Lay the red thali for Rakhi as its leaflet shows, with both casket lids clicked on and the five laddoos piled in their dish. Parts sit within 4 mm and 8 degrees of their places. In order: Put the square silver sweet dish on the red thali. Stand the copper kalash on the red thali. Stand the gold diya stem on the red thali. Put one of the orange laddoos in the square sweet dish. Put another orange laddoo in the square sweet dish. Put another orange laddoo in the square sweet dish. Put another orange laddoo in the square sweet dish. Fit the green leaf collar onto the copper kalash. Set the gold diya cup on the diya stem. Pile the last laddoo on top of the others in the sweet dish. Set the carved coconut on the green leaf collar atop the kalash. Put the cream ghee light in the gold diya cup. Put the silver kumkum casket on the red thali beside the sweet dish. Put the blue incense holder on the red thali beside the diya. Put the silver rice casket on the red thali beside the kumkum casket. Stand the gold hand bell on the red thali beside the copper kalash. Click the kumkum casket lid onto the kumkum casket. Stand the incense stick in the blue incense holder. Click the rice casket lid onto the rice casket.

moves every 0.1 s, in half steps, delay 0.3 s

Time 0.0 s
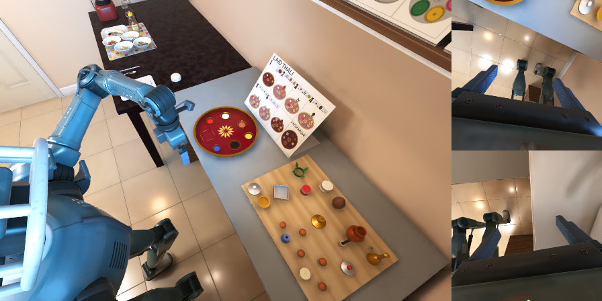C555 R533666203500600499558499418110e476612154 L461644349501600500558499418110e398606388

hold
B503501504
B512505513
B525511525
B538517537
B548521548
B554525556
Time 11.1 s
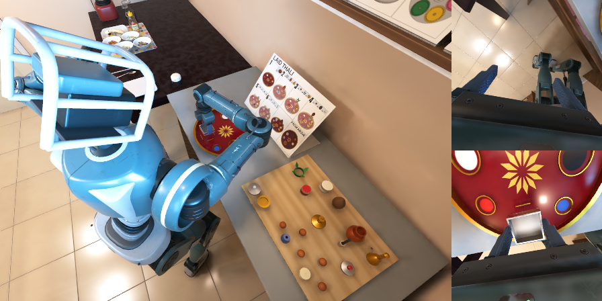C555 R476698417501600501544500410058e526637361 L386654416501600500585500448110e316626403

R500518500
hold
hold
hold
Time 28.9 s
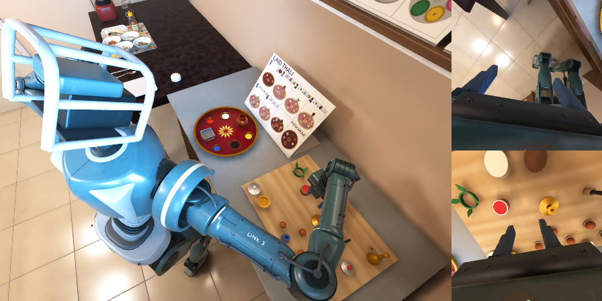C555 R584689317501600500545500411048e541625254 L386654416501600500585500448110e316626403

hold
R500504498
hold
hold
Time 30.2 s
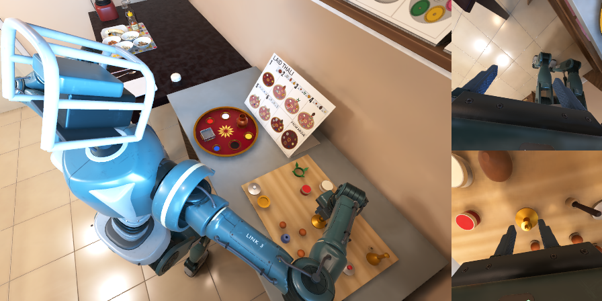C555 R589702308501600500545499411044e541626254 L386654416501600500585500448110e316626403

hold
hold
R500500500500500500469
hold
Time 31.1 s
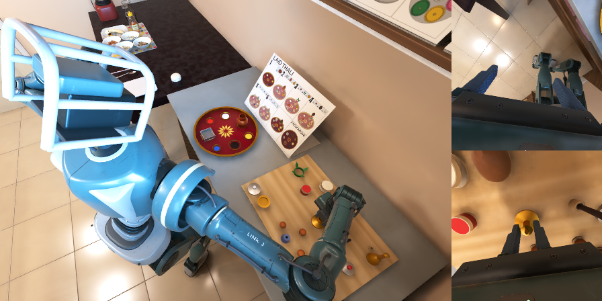C555 R589703308501600500545499411022e541626254 L386654416501600500585500448110e316626403

hold
R495476503500500500490
R488452512
R466442537
R444446564
R431464583
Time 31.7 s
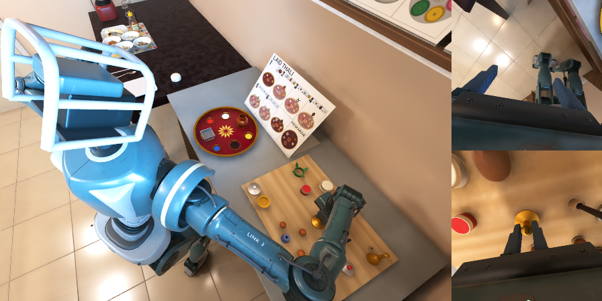C555 R588701309501600500545499411021e540625253 L386654416501600500585500448110e316626403

R426480588
R424494590
R424498590
R424500590
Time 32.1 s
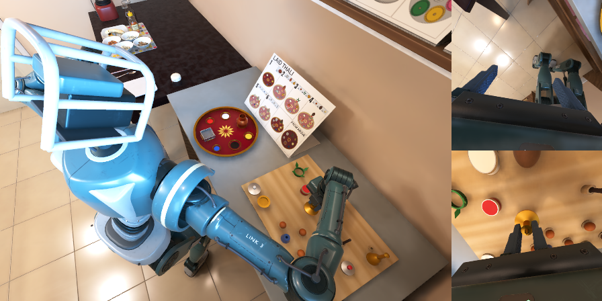C555 R577691323502600500545499411021e543626257 L386654416501600500585500448110e316626403

R424500590
R424502592
R424502590e531516590
R424504592
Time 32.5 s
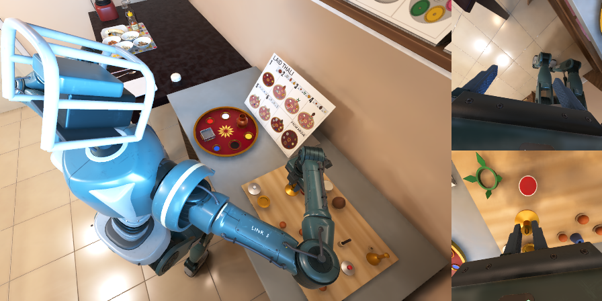C555 R561691341502600500545499411021e550630269 L386654416501600500585500448110e316626403

R424502590
R424506590
R424506592
R424508592
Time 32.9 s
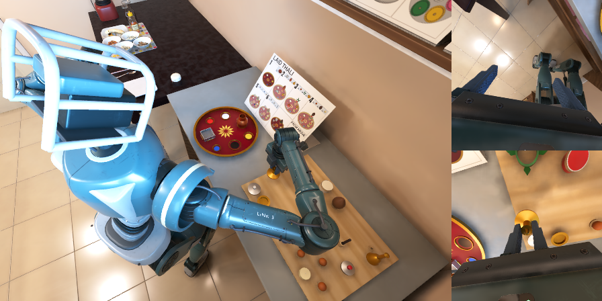C555 R543692363502600500545500411021e555634288 L386654416501600501585500448110e316627403

R424508590
R424512590e479512614
R426516588
R431518583
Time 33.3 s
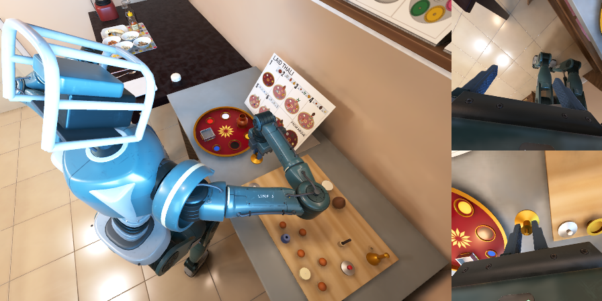C555 R529693379501600501545500411021e555639311 L386654416501600501585500448110e316626403

R441522570
R458524548
R476524529
R490516513
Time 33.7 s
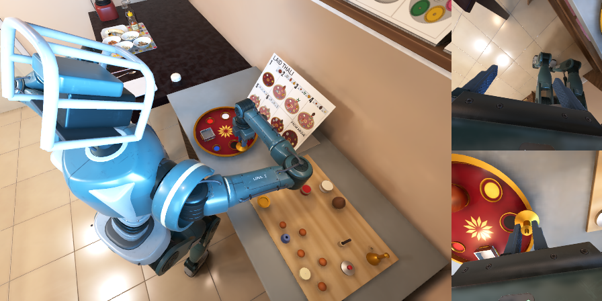C555 R514697397501600501545500411021e548642332 L386654416501600500585500448110e316626403

hold
hold
hold
hold
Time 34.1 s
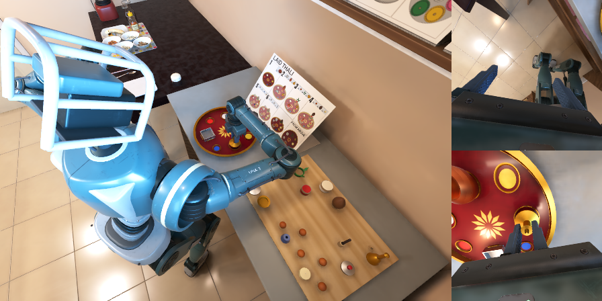C555 R509701403501600501545500411021e546644336 L386654416501600500585500448110e316626403

hold
R502504500
R502508500
R500512498
R498510498
R500510500
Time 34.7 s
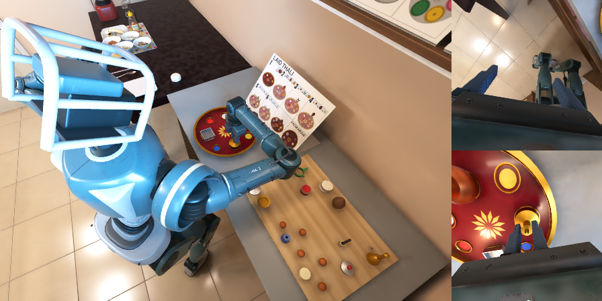C555 R510702403501600501545500411021e546644336 L386654416501600500585500448110e316626403

R500510502
R500512500
R500512500
R500512500
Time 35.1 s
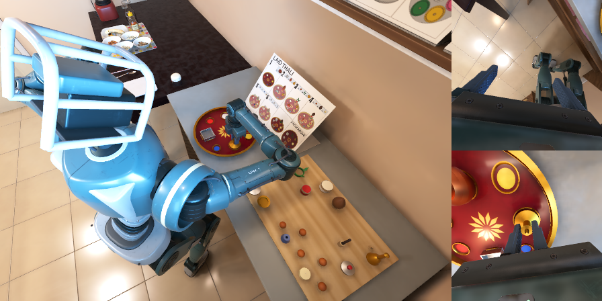C555 R510704402501600501545500411021e545645336 L386654416501600500585500448110e316626403

R500500500
hold
hold
hold
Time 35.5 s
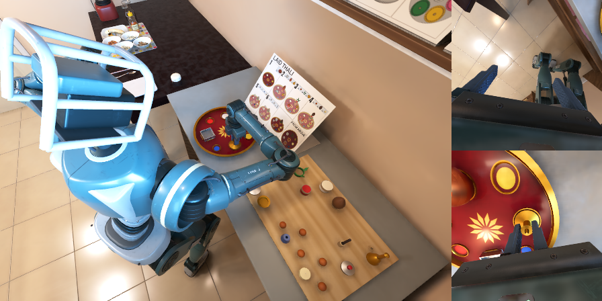C555 R509705402501600501545500411021e545646336 L386654416501600501585500448110e316626403

hold
hold
R500500500500500500527
hold
hold
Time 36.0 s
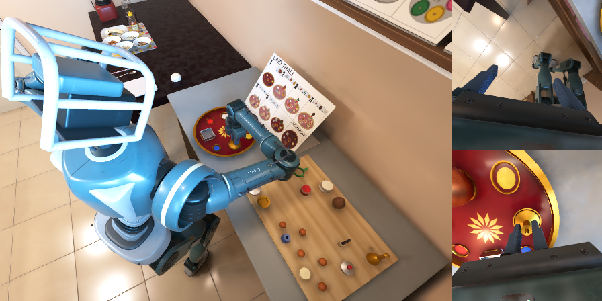C555 R509705403501600501545500411021e545646336 L386654416501600500585500448110e316626403

hold
hold
hold
R500494500
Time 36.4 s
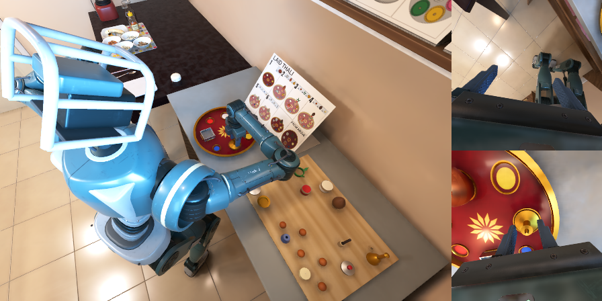C555 R509705403501600501545500411048e545646336 L386654416501600500585500448110e316626403

R500474498
R503456494
R513450482
R524456461498500502500
R538464433
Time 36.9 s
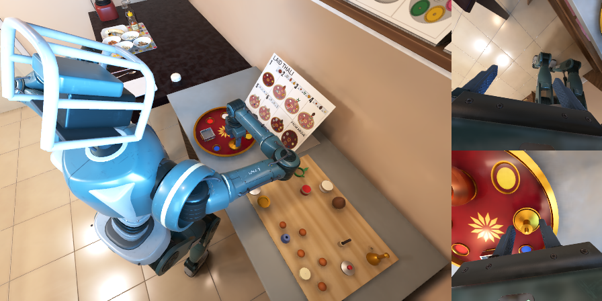C555 R509702402501600501545501411048e546644335 L386654416501600500585500448110e316626403

R549472414
R555482403
R557486403e527476387
R557490403
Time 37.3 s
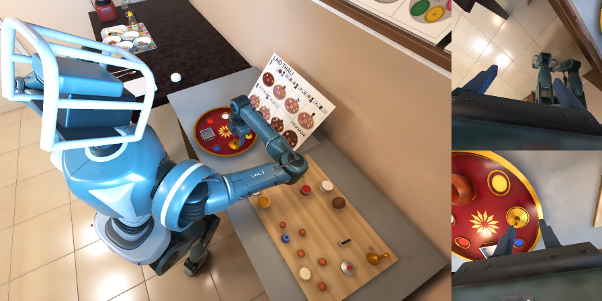C555 R515693392501600501545500411048e552640323 L386654416501600500585500448110e316626403

R555492403
R555496401
R557496401
R557498401
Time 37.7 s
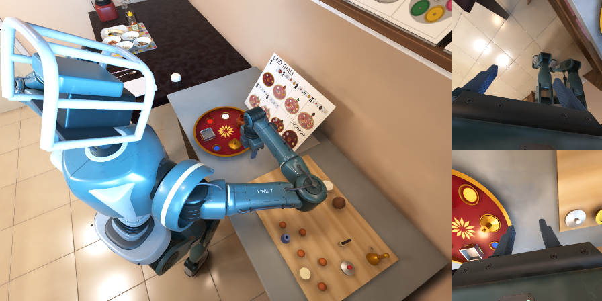C555 R527690372501600501545500411048e556636299 L386654416501600500585500448110e316626403

R557500403
R557502403
R557502403
R555504403
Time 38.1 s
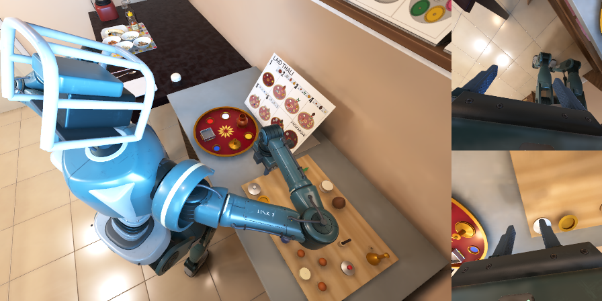C555 R539689352500600500545500411048e552631274 L386654416501600500585500448110e316626403

R557506403
R557508405e446474427
R557510405e445482433
R557512403500500498500
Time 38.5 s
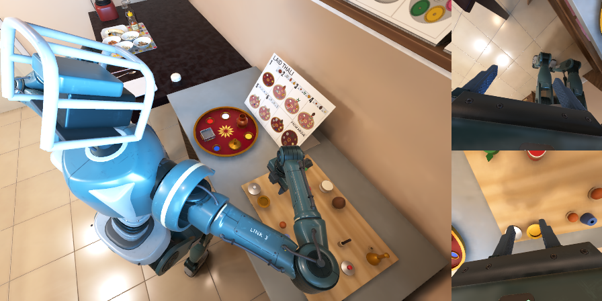C555 R551690332500600500545500411048e541625255 L386654416501600500585500448110e316626403

R554516407
R549522416
R541524431
R529524454
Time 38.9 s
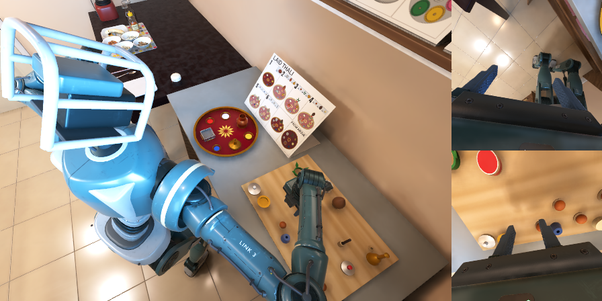C555 R563692311501600500545500411048e531621243 L386654416501600500585500448110e316626403

R516520474
R507512491
R503504496
hold
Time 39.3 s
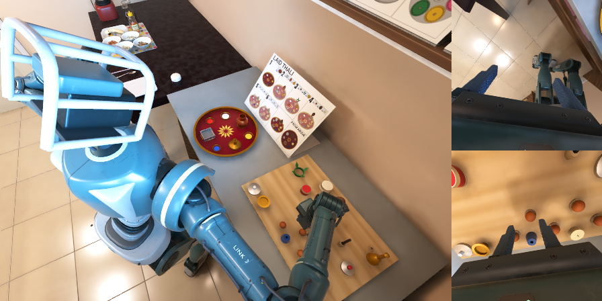C555 R570697299501600500545499411048e527619241 L386654416501600500585500448110e316626403

hold
R500516500
R500530500
R500538502
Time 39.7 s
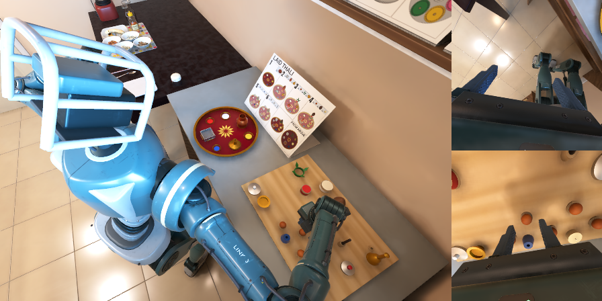C555 R571698298501600500545499411048e527619241 L386654416501600500585500448110e316626403

R500534502
R500528500
R500520500
R500510500
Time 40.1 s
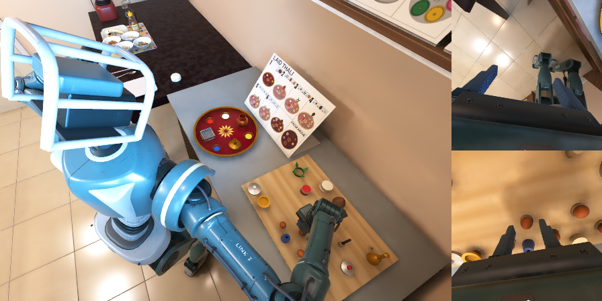C555 R571705298501600499545499411048e529620242 L386654416501600500585500448110e316626403

hold
hold
R500500500500500500475
hold
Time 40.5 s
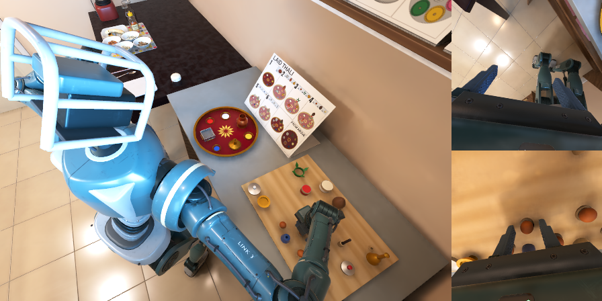C555 R571707298501600500545499411048e530620243 L386654416501600500585500448110e316626403

hold
hold
hold
hold
hold
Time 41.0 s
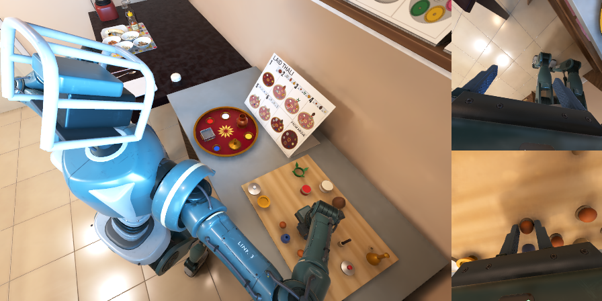C555 R571707298501600500545499411025e530620243 L386654416501600500585500448110e316626403

hold
R497480504
R490460513
R468452536e496506497
R446458563e507512505
R433468581
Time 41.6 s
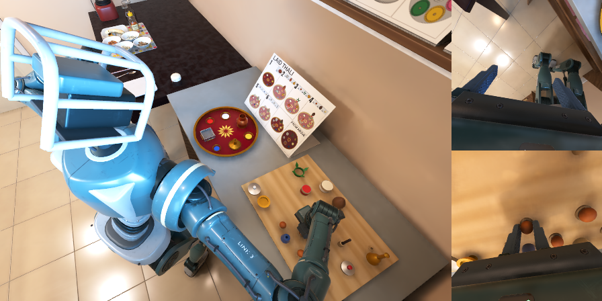C555 R570705299501600500545499411025e529619242 L386654416501600500585500448110e316626403

R429480586
R426490588500500502500
R424496590
R426498590
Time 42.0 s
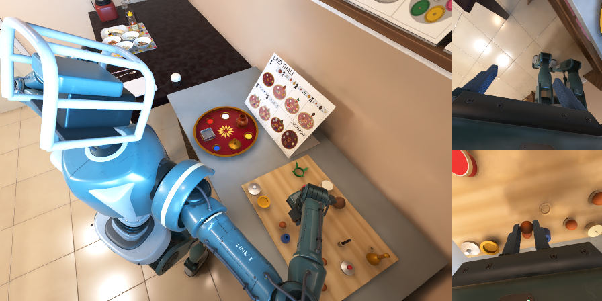C555 R559697312502600500545499411025e533622245 L386654416501600500585500448110e316626403

R426500590
R428498588500500500500
R426496588
R426494590
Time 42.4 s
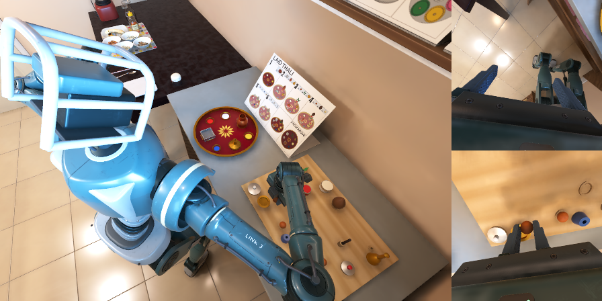C555 R542696333501600500545500411025e544627259 L386654416501600500585500448110e316626403

R426492590e536532623
R428490590e528522625
R428490590
R426490590
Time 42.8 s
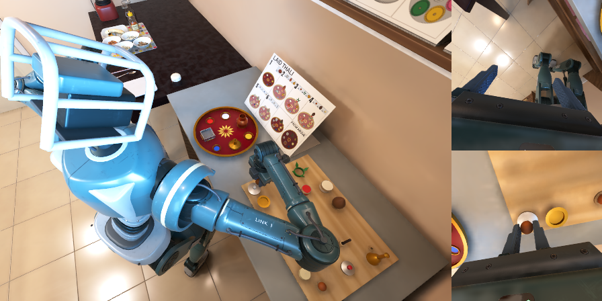C555 R528695349501600500545500411025e554634282 L386654416501600501585500448110e316626403

R426490590
R426492590
R426496590
R426500590e462506618
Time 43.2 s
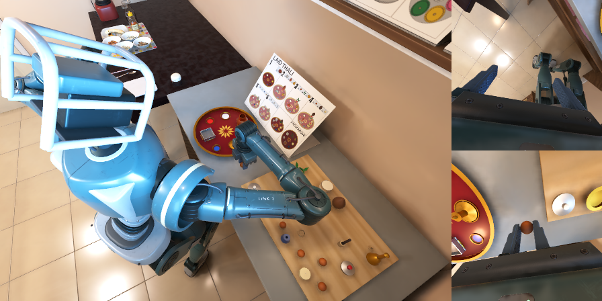C555 R513693368501600500545500411025e555639309 L386654416501600501585500448110e316626403

R428504592
R426506592
R426510590
R426512590
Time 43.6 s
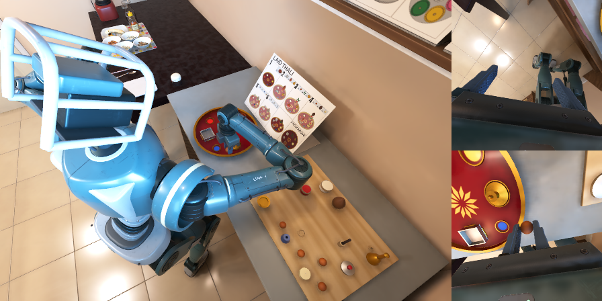C555 R498692387501600500545500411025e547641334 L386654416501600501585500448110e316626403

R428516588
R433520581
R443524570e435504555
R462526549
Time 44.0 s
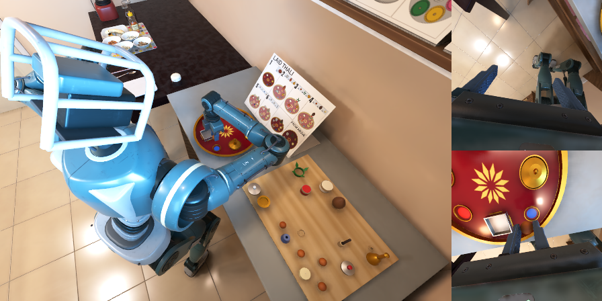C555 R480695408501600500545499411025e533643354 L386654416500600501585500448110e316626403

R479524529
R492518513
hold
hold
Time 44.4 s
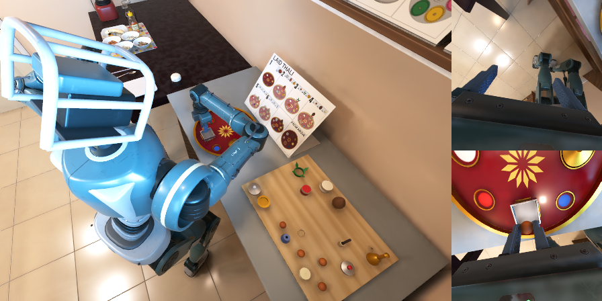C555 R471699418501600500545500411025e522644363 L386654416501600500585500448110e316626403

hold
hold
hold
hold
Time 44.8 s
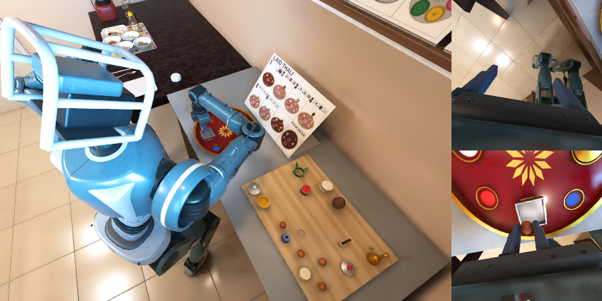C555 R471701419501600501545500411025e521645363 L386654416501600500585500448110e316626403

hold
R500514500
R500526500
R498530500
R500522500
hold
R500504500
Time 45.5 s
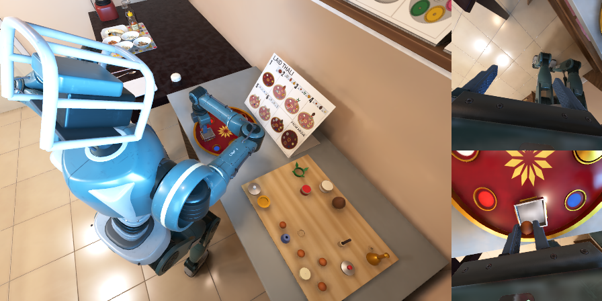C555 R471704419501600501545500411025e521647363 L386654416501600500585500448110e316626403

hold
hold
hold
R500498500500500500523
hold
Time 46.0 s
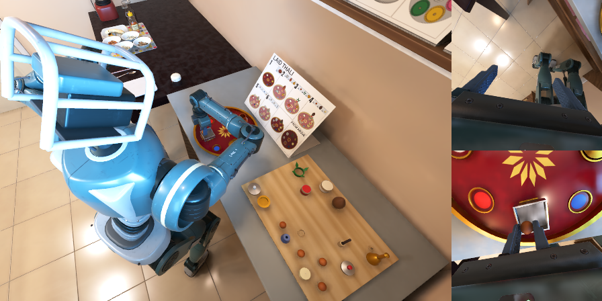C555 R471706419501600501545500411025e521648362 L386654416501600500585500448110e316626403

hold
hold
hold
hold
R500498500
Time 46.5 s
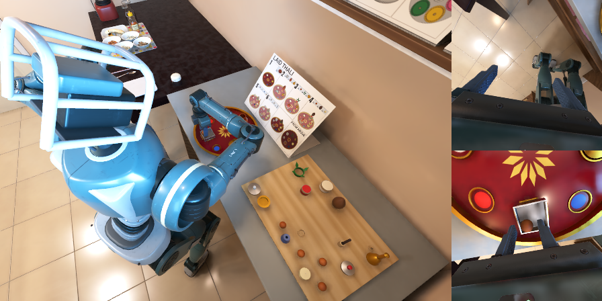C555 R471706419501600501545500411048e521647362 L386654416501600500585500448110e316626403

R503482496
R507464491
R527458466500498500500
R545464440500494502500e563482455
R564472421500492500500e578484435
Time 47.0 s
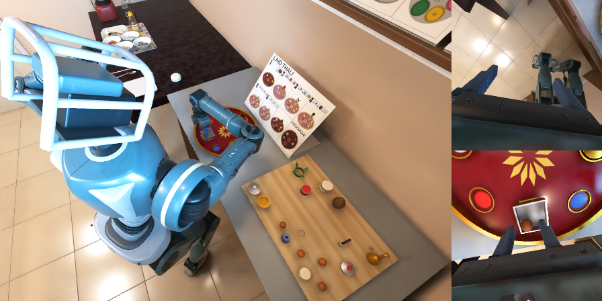C555 R471704419501600501545500411048e522646362 L386654416501600500585500448110e316626403

R571480414500490500500e578486423
R576486412498488500500
R580488413498488500500
R579492415498486500500
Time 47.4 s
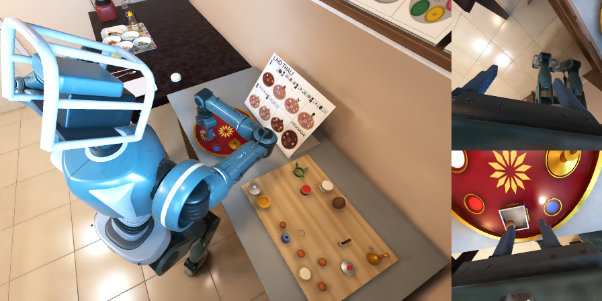C555 R481697406501600501549501413048e537643350 L386654416501600500585500448110e316626403

R579494415498486500500
R579494415498486500500
R579492415498486500500
R579490415498484502500e531474375
